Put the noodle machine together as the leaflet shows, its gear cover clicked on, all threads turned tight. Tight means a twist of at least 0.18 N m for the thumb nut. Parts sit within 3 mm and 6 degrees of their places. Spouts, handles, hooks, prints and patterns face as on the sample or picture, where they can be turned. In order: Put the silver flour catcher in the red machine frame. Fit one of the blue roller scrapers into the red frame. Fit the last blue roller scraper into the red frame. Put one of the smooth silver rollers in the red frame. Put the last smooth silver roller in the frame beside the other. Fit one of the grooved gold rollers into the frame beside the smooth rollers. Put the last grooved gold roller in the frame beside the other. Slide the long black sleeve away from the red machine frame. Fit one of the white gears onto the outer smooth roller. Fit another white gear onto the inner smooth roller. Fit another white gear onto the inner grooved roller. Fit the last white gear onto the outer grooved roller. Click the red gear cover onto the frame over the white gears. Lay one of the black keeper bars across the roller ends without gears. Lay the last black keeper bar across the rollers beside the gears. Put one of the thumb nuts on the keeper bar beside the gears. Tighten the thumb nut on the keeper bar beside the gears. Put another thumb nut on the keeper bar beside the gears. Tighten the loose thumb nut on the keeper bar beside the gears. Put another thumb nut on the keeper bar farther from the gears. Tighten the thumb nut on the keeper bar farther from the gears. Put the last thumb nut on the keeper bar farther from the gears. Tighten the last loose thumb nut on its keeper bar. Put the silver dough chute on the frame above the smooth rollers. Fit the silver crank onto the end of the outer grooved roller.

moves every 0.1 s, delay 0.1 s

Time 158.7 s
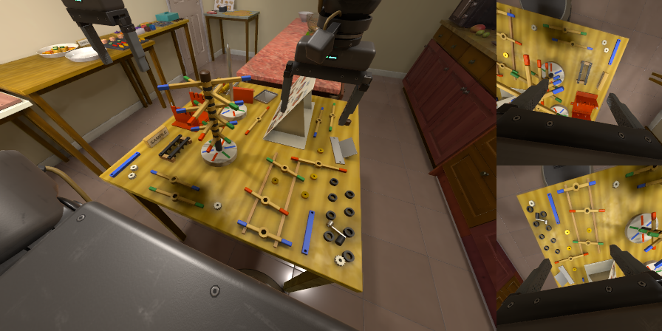C551 R537549327500600500408500539110e562468260 L429537362500600500408500539110e408472302 E522551

hold
R500498500 L500498500
R500495500e500495500 L500495500e500495500
R500490500e500489500 L500490500e500490500
R501484499e501483500 L500484500e499484500
R501480499e500480500 L500479499e500480500
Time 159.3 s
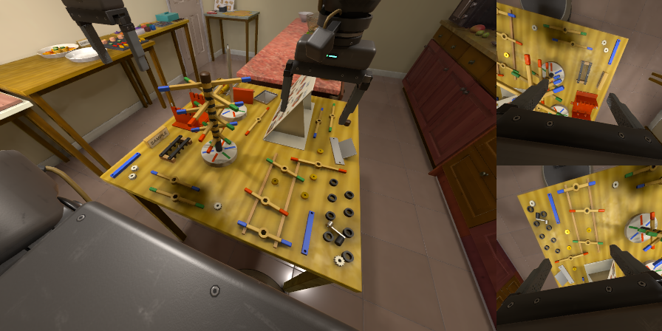C551 R537549327500600500408500539110e562467260 L429537362500600500408500539110e408471302 E522551

R500475499e500477499 L500474499e502476499
R500471500e499476498 L501470500e505474499
R500472500e499476499 L501473500e503475499
R501476500e500477500 L501477499e500477500
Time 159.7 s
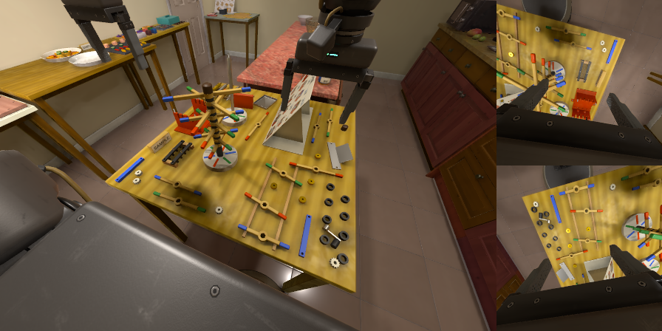C551 R537547327500600500408500539110e562466259 L429535362500600500408500539110e409470302 E522551

R500478500e500477501 L500478499e499478500
R500477500e500477500 L499477500e500477500
R500478500e500477500 L500478500e500477500
R500477500e500477500 L500477500e500477500
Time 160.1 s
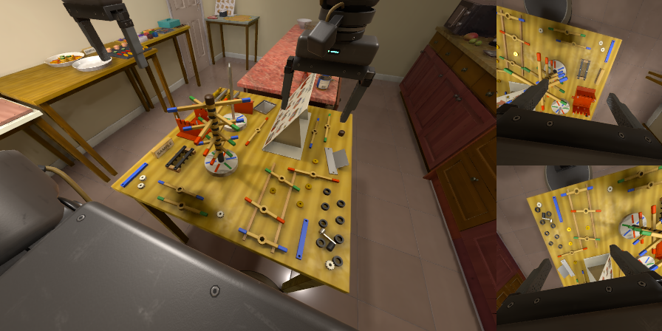C551 R537547327500600500408500539110e562466259 L429535362500600500408500539110e409470301 E522551

R500476500e500477500 L501476500e500476500
R500477500e500476500 L500476500e500477500
R500477499e500477500 L500476500e500477500
R500478499e500477500 L500477500e499478500
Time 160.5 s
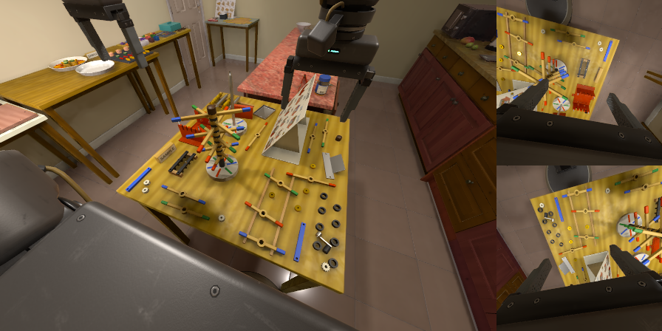C551 R537547327500600500408500539110e562467259 L429535362500600500408500539110e409471302 E522551

R500476500e500477500 L500477500e500477500
R501478500e500477500 L500478499e499477500
R500477500e500477500 L500478499e499477500
R500478499e500477500 L501478500e499477500
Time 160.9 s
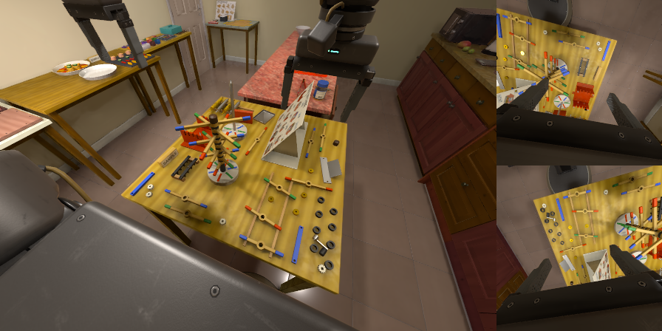C551 R538548327500600500408500539110e562466259 L429536362500600500408500539110e409470302 E522551

R500476500e500477500 L501476500e500476500
R500476500e500476500 L500475500e501476500
R500476500e500476500 L500476500e500476500
R500477499e500476500 L500477500e499477500
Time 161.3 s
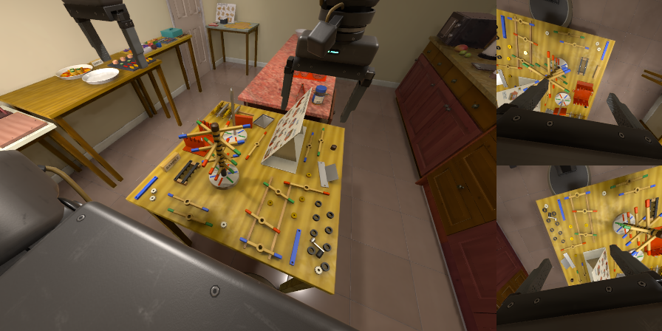C551 R537548327500600500408500539110e562466259 L429535362500600500408500539110e409470302 E522551

R500477500e500477500 L500477499e500477500
R500477500e501477500 L500477499e499478500
R500481500e501478502 L500480500e497479501
R501486499e502481502 L500486500e495483502
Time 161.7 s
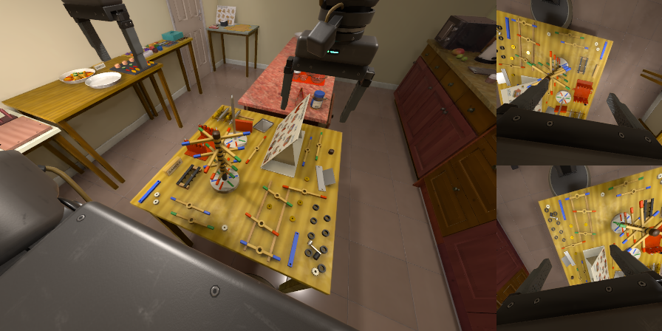C551 R537548327500600500408500539110e562466259 L429536362500600500408500539110e409470302 E522551

R501492500e501488502 L500492500e497489501
hold
hold
hold
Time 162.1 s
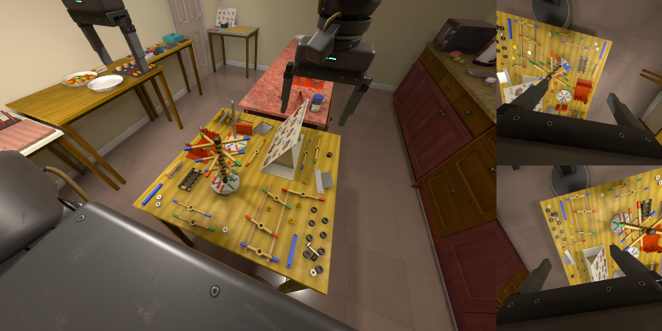C551 R537550327500600500408500539110e562468260 L429538362500600500408500539110e408472302 E522550

hold
R500499499
R500500499500501500460
R501508496500507500460
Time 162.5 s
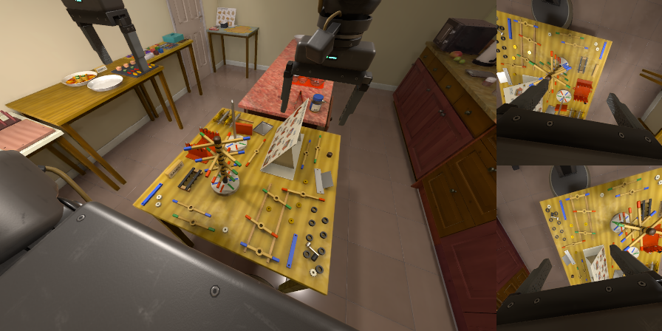C551 R537549327500600500408500539110e562468260 L429537362500600500408500539110e408472302 E522551

R502519494500514500460
R504531490500523500460
R505538488500529500460e526512517
R506543486500533500460
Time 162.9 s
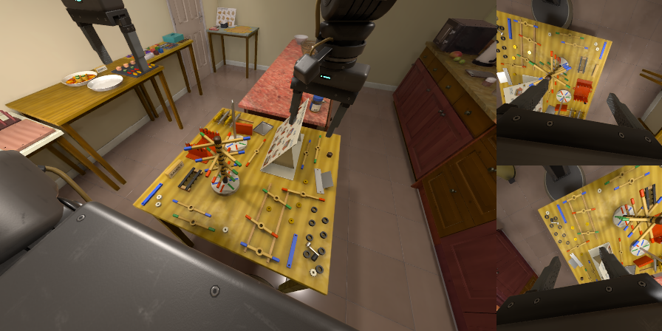C551 R538558324500600500418500558070e566469262 L429537362500600500408500539110e408472302 E522551

R506545485500534500462
R505546485500535500500
R504546485500535500500
R504547485500536500500
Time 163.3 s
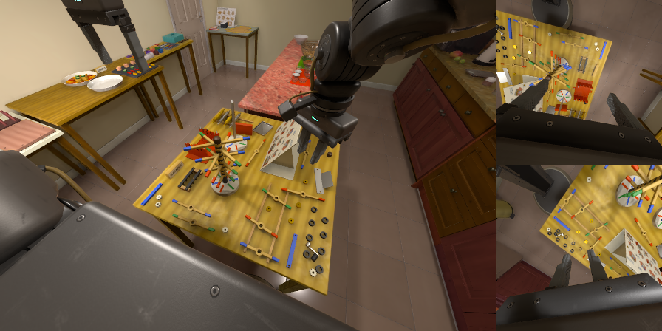C551 R540575319500600500453500588032e575475270 L429537362500600500408500539110e407472302 E522551

R505546485500535500500
R505546485500536500500
R506546485500535500500e509525521 L501500500
R506546485500536500500e507526521
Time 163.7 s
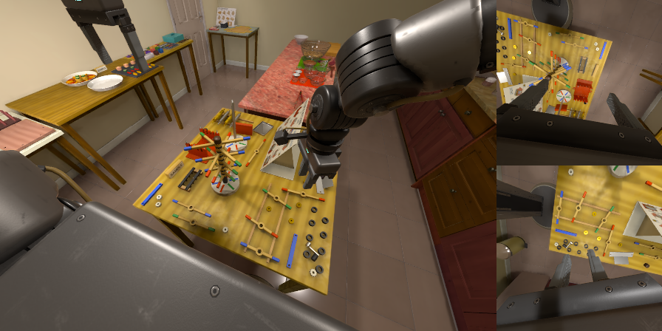C551 R542596312500600500504500600032e582487281 L429537362500600500408500539110e408472302 E522551

R505546484500535500500e506528521
R505546484500536500500e506532522
R505547485500536500500
R505546485500536500500
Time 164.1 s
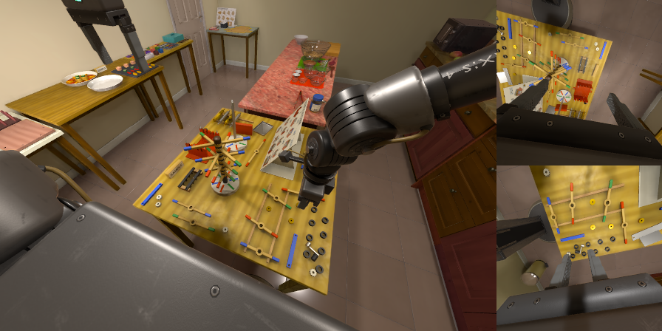C551 R544614306500600500550500587032e585500289 L429537362500600500408500539110e408472302 E522551

R505545485500535500500
R506546485500535500500
R505546485501535500500e509549518
R505546485500535500500e512554516
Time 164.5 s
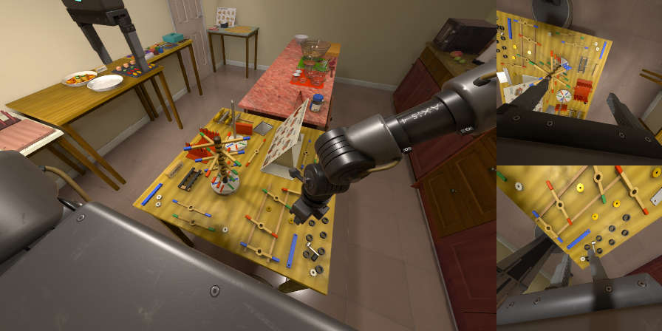C551 R546632301500600500584500555032e587516297 L429537362500600500408500539110e408472302 E522551

R505546485500535500500e515561513
R505547487500536500500e516562509
R505547487500536500500e518565504
R505545488500534499500e513559501
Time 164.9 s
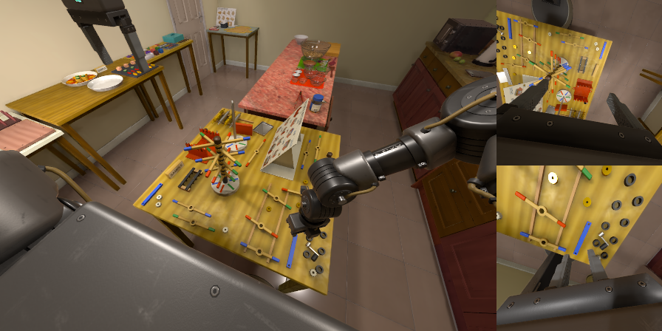C551 R548648296500600500599500516032e592533300 L429537362500600500408500539110e408472302 E522551

R504542489500532499500e509552499
R502537492501527500500e510548495
R502532493501523500500e510543493
R501526496500518500500e507535493
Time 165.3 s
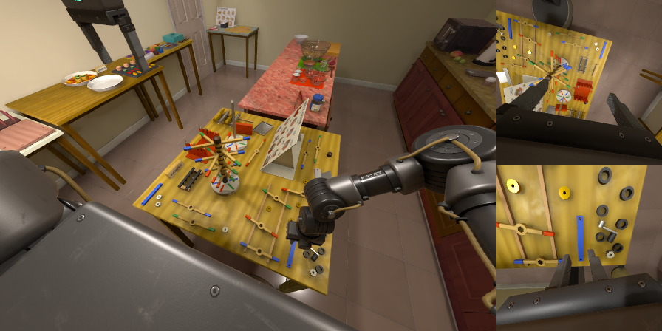C551 R549665292500600500596500472032e598559299 L429537362500600500408500539110e408472302 E522551

R501521498500513500500e502522496
R500513499500507500500e501512498
hold
hold
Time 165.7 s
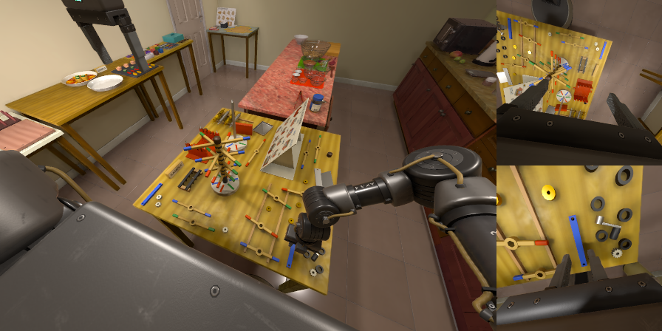C551 R549671291500600500592500461032e599565298 L429537362500600500408500539110e408472302 E522551

hold
hold
R500512501e502515496
R500525501e505530491
R501534500e504537489
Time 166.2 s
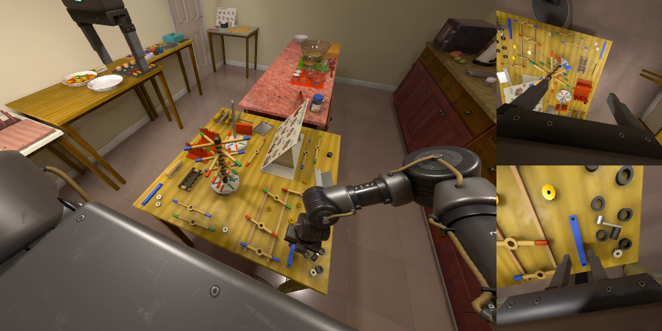C551 R549673292500600500592500461032e599571296 L429537362500600500408500539110e408472302 E522551

R501534500
R501530501
R500523501e500521492
R500513500e502515493
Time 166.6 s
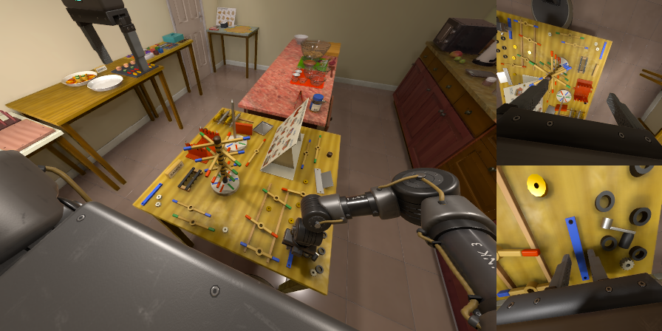C551 R549686292500600500592500461032e599581293 L429537362500600500408500539110e408472302 E522551

hold
R500501500
hold
hold
